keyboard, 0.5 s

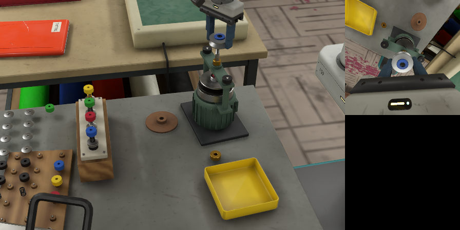R 124 728 1196, 0 100 -1, -71 0 70, 55. Base. Camera 1020, 0 64 77, 100 0 0

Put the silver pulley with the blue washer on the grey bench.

> d45 r6 s61 q9 x10
